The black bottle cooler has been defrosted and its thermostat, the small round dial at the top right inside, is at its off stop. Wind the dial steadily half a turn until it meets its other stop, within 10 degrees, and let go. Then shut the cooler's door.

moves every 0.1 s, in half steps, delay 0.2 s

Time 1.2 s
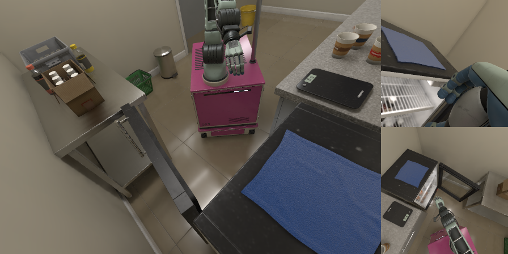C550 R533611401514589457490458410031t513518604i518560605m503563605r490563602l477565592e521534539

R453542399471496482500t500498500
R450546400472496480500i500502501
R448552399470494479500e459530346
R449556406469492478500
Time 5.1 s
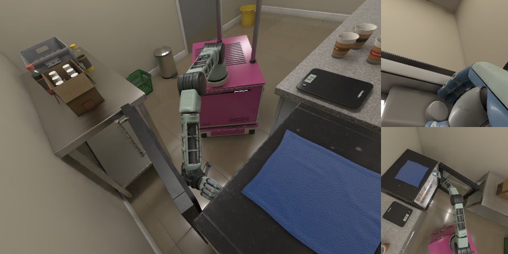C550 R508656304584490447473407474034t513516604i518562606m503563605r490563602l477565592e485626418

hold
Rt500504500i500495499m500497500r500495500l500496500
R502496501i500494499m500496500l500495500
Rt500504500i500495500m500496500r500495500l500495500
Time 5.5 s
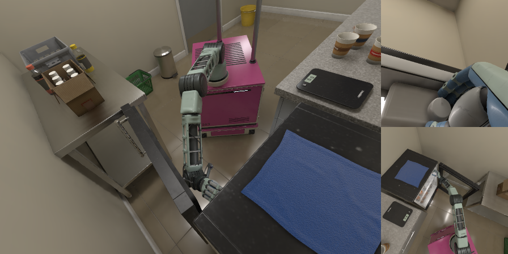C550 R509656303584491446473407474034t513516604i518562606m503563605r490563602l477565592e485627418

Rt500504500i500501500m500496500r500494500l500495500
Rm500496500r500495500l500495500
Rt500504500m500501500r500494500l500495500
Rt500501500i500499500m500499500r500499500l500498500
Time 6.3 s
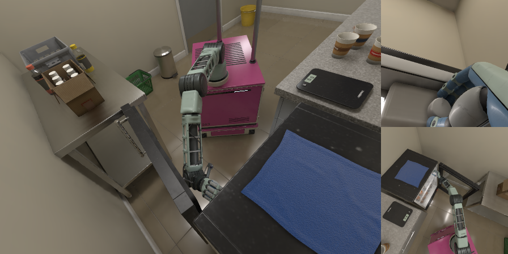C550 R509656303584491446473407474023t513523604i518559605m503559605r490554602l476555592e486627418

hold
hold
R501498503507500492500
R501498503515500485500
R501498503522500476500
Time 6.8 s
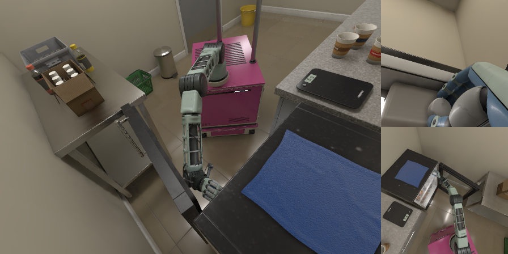C550 R509656303584490446471409472023t513524604i517558605m503559605r490553602l476555592e485626418

R501498503531500469500
R501498503538500459500
R501498503544500453500
R503498504546500452500
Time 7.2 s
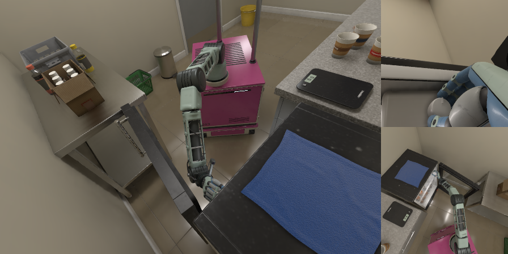C550 R509656303580482443451426453023t513523604i517558605m503558605r490553602l476555592e483619420

R503496504546500452500t500514496i500491499
R503496504547500451500t500513496i500492499
R501498503545500451500
R501496503545500451500
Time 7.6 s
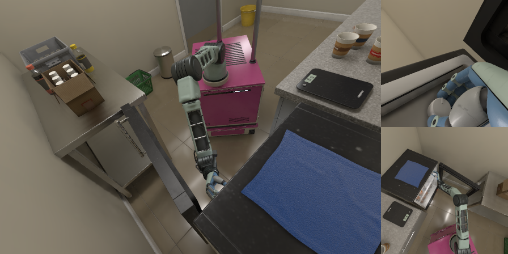C550 R509656303572475435431470434022t513523604i518558605m503558605r490553602l476555592e480608425

R501496503546500452500m501495499
R503496504546500452500
R501496503546500452500t501516496i499492498m501495499
R501494503547500451500t501514496i499493498
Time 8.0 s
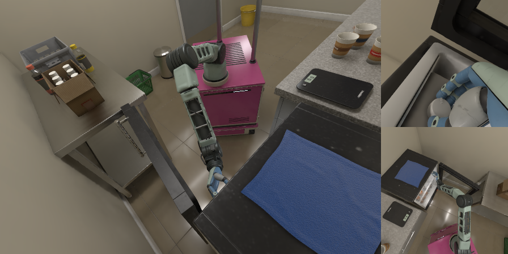C550 R509655303563474426429519433022t512523604i518558605m503558605r490553602l476555592e477598431

R501494503547500451500t501516495i499492497
R501494503547500451500t502515496i500493498
R501494503546500452500t502517495i500491498m500494498
R501494503546500452500t503519494i500490498m500493498
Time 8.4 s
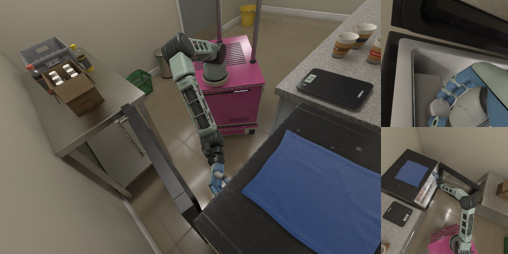C550 R509655303554480418445566448022t512523604i518558605m504558605r490553602l476555592e473590438

R499494502546498450500t502520493i499489497
R500494500545498451500t502518494i499490497
R500494500546500452500t503519493i499489496
R500494500546500452500i499489497
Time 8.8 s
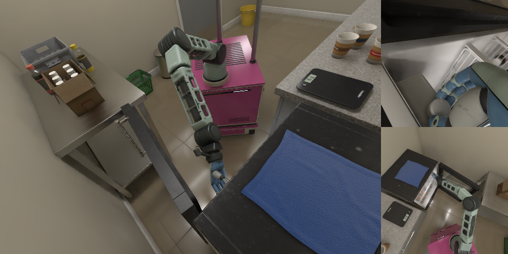C550 R509655303549491413477594477022t512524604i518558605m503558605r490553602l476555592e471587441

R500494500545500451500e499514490
R499496502540500456500m501492497
R497496501536498463500
R500496500528498470500
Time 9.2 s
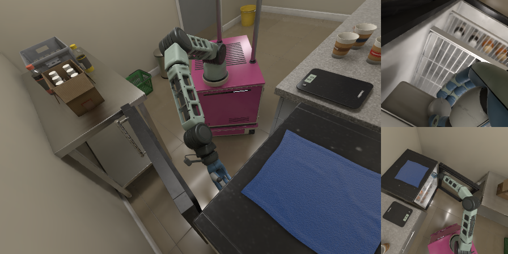C550 R509655303547504412512599510022t512524604i518558605m503559605r490553602l476555592e472589439

R500496500522500476500
R499496502516500484500t502515495i499490497m500493498
R499496502510500490500t501509498i499494499m500495499
R500496500506500494500t500503500i500498500m500498500
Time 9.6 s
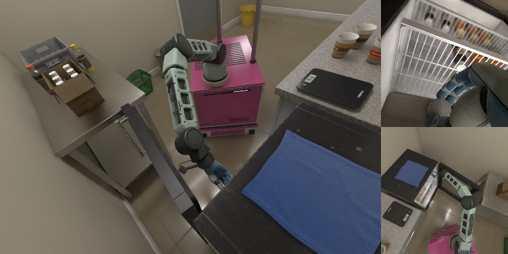C550 R509655303549511414529591528022t513524604i518558605m503559605r490553602l476555592e472593436

Rt500499500i500501500m500501500r500501500l500501500
Rt500498500i500502500m500502500r500503500l500503500
Rt500497500i500503500m500503500r500504500l500504500
R502498501t500496500i500503500m501503500r500505500l500505500
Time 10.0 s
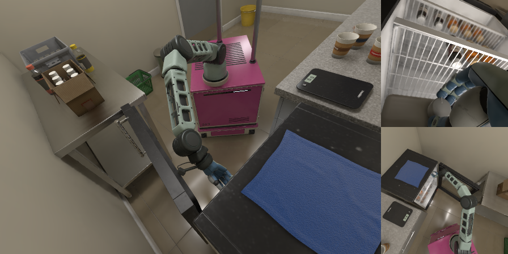C550 R508655302549512414532590531026t512523604i518561606m503561606r490554602l476556592e472594436

Rm501503500
Rt500496500i500500499m500501500r500504500l500504500
Ri500499500m500499500r500505500l500505500
hold
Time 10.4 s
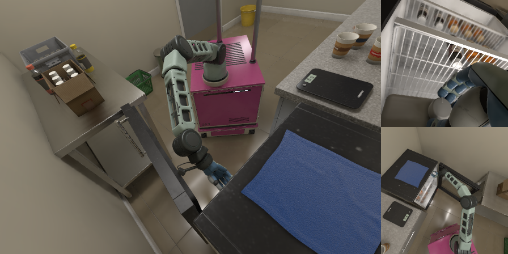C550 R508655302549512414532590530032t512519604i518563605m504564606r490559602l476561592e472594436

Rt500498500
hold
Rl501500500
hold
hold
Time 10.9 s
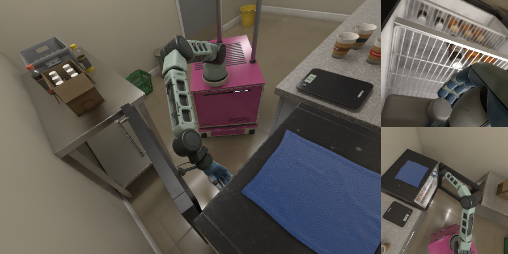C550 R509655302549512414532590530034t512516604i518562606m504562606r489563602l476565592e472594436

R494498515
R485498528
R473490545499494506500
R468480555500484512500t501504501i500495500m500495500r500495500l500497500
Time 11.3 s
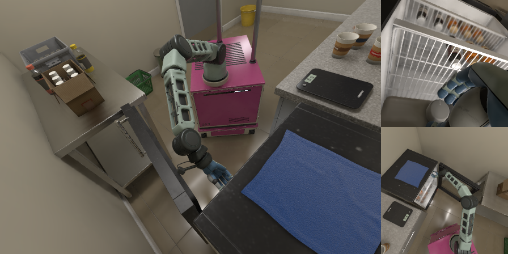C550 R507655305549512414532590530034t512516604i518562606m504562606r489563602l477564592e470592438

R463460560501476519500i500494500m500494500l500496500
R463446560500470525500t500505500i500494499m500494499r500494500l500496500
R459434555501466528500t500506500i500493500m500494500r500494500l500496500e500460534
R455432546503466529500t500506500m500494500r500494500l500495500e502470526
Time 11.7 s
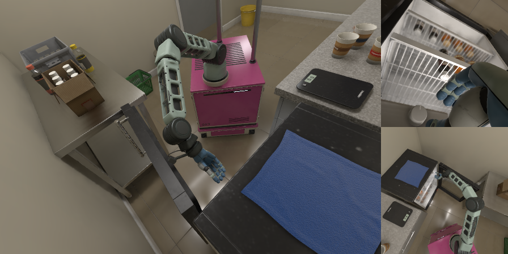C550 R499648318561519423514593534025t513520605i518557606m504557606r489558602l477561592e468582446

R447434539503466529500t500505500i500495500r500494500l500495500
R442440535501466528500t500506500i500494500m500494500r500494500l500495500
R435446531501466528500t500506500i500494500m500494500r500494500l500495500
R431450526501468528500t500506500i500494500m500494500r500494500l500495500
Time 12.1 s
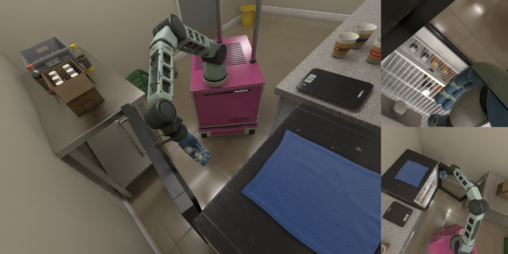C550 R488635327573534441485593535012t513526605i518550606m504551606r489551603l477555592e468577451

R428454524500468530500t500506500i500493500m500494500r500494500l500494500
R422458526500466530500t500506499m500495499r500495499l500494500
R421464528501466528500i500497499m500499499l500493500
R423468529501468528500t501507498i499495499m500498499
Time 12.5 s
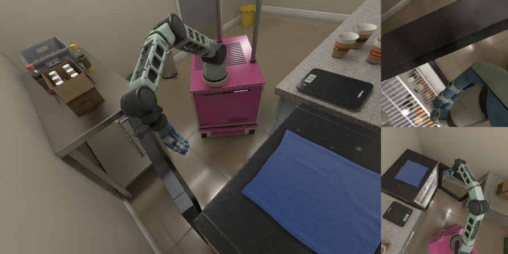C550 R471626333577550460458586528000t513533605i518543606m504543606r489544603l477548592e468578450

R424472531503468529500t501514495i499492497m500497499
R423474533503466529500t502515494i499491497m500496498e488510498
R425482534501466528500t501504499i500496499m500499500
R422486535501466528500t501502499
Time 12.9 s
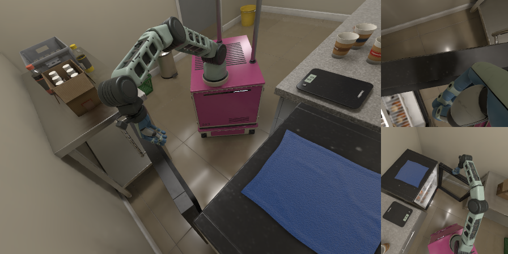C550 R454621340572566480435575515000t512537604i518543606m504542605r489542602l477544592e466580449

R424494531501466528500t501503499m500499500
R422506526501468528500t501503499i499497499
R421518519500468530500
R421530512500468530500
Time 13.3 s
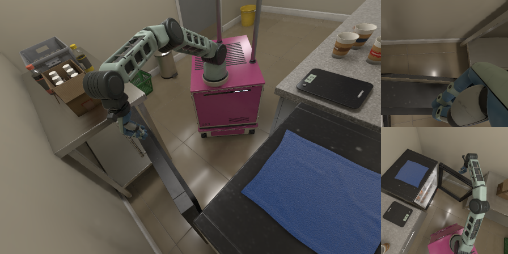C550 R436621347560580497420560496000t512535604i518542606m504542605r489542602l477543592e464580450

R429542505501468528500
R442554502502468526500
R466564504500478521500i500498499e485500510
R492566507500490512500e487492516
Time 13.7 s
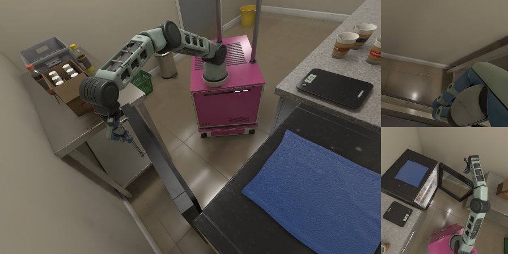C550 R419631349541591510413542476000t512535604i518542606m504542605r489542602l477543592e461583451

R508556507500496504500
R512542507499498502500t501504498
R509520505
R505504503
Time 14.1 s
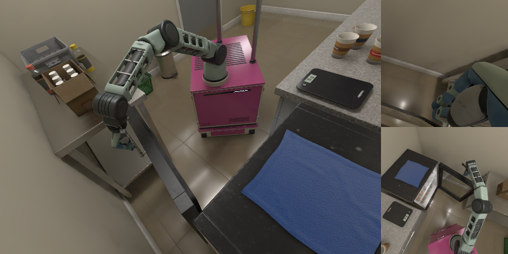C550 R419644350536593512412538471000t512534604i518541605m504541605r489542602l477543592e459581453

Rt501504499
hold
R503496504
R513496509t500504498
R524496518
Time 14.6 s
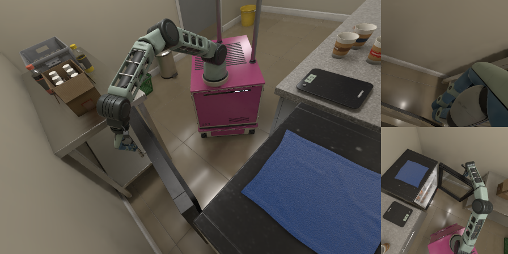C550 R419645350536593512412538471000t512534604i518541605m504541605r489542602l477543592e459581454

R534496525501504498500
R540498531502508496500i500501500
R552496535501510494500
R564498542502512492500
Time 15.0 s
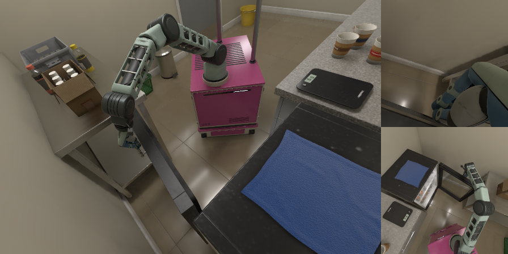C550 R424645354537592512412539473000t512536603i518542605m504542605r489542602l477543592e462575458

R574498545502514492500
R584498543501516489500t500502499i501500499e526456537
R593496542502520488500e528458536
R600496538502520488500t500501499e536460531
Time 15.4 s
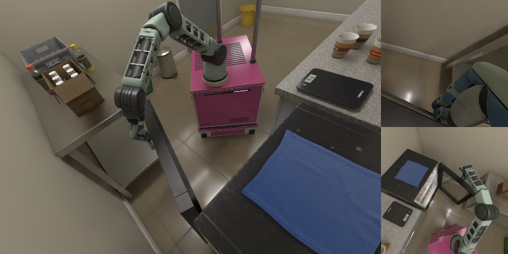C550 R438645363543590509412544482000t512536603i518542605m503542605r489542602l477543592e467565465

R604496531500520487500e537464525
R605498525500520487500i500501500e534470521
R604498518500520488500e534476514
R603498511500520488500t500505498i500499499m500498499
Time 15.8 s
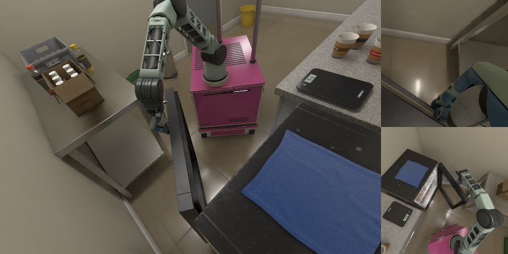C550 R460645370553585502415553496000t511535603i519541605m503542605r489542602l477543592e475557471

R605498505500520487500t500502499i500501500
R604498497499520486500t501508497i500497499m500497499
R606498489498520487500t500501500i500501500m500499499
R603498483498518487500t501507497i500498498m500497498e523500487
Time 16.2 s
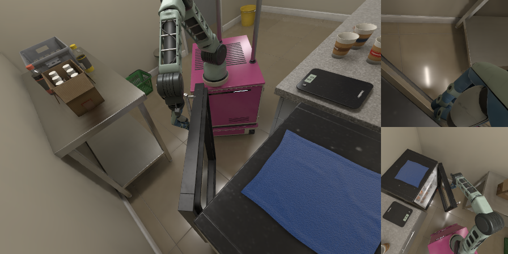C550 R482645372560579493421561509000t511536602i519541605m503542605r489542602l477543592e482553472

R597498477498518487500e519504483
R588498473497518489500t501507497e520506479
R580498471496516491500t500499500i500503501m501499500e520508477
R571498470496516491500t501503499i499501500m501498500
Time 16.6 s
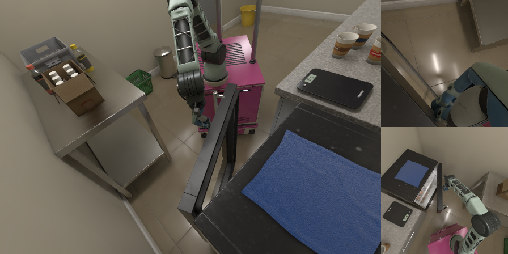C550 R504645367566573483429568519000t511537602i519540605m503541605r489542602l477543592e488553469

R565498469498514492500t502511496i499495498m501496499
R557498470498512492500t503519492i498490495m500494497
R547498473497510494500
R538498475497510494500t503514495i498494497m500495497r500496500l500496500
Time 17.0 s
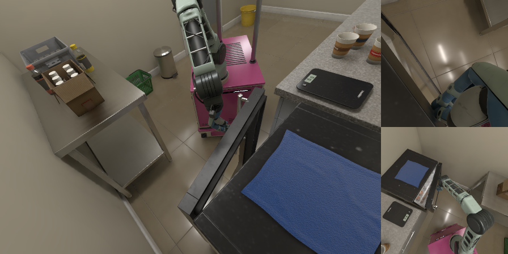C550 R519645360568569474436573525000t511537602i519540605m504542605r489542602l477543592e492556464

R535498478497508494500t503510496i498499499m501496497r500500501l500500499
R528498481497506496500t502505499i498501500m501497498r500496500l500497500
R522498485499506497500t502503500i498500500r500502500l500502500
R516498488t502505499i498497499l500502500
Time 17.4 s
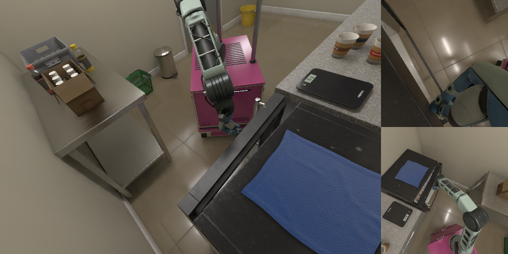C550 R528645354569565468441576528000t511541601i519538604m503543605r489541602l477542592e495558460

R511498492498502499500t503507498i498496498m501495498
R507498495t502498500i499500500m501497499r500501500
Rt502497500i501501500
Rt502497500i501500500m500497499r500497500l500499500
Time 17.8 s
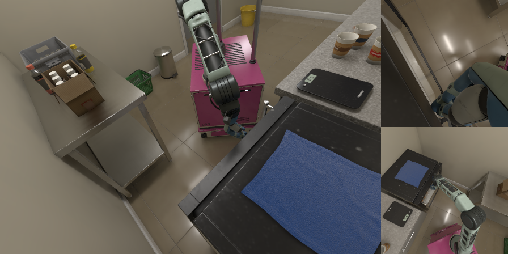C550 R531645351569564466443577529000t510542602i517539604m503544606r489542602l477543592e496559458

R502496501t501498500i501500500r500496500l500496500
hold
R501496503i501500500m500498499
R490496515
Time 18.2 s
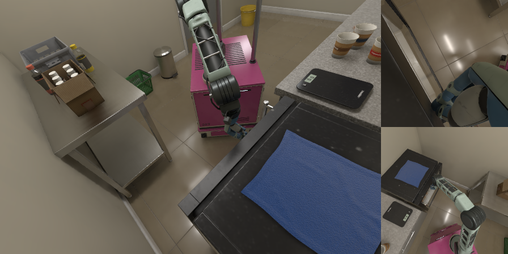C550 R531645351569564466443577529000t510540602i519540605m503543606r489539602l476541592e496559458

R475492530t500498500i501501500m500499499e482486524
R459482546t500486503i502511503m499510502r498511504l497509502
R448472558t499466504i503531504m497531504r498534504l495530502
R442458564t499455502i502545501m498543501r499543501l498541497
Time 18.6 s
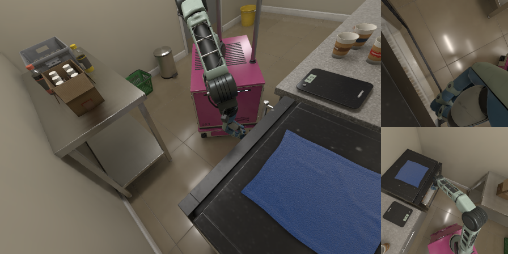C550 R527644355569564466443577529000t511539602i519539604m503543606r489538602l476540592e493555464

R439450567t501461498i499538497m501534499r500538497l502534494
R444448561i497523495m503518497r503519497
R453452552i497509497m503508497r502511497l503508496
R468464537t501497499m501504498l502506496
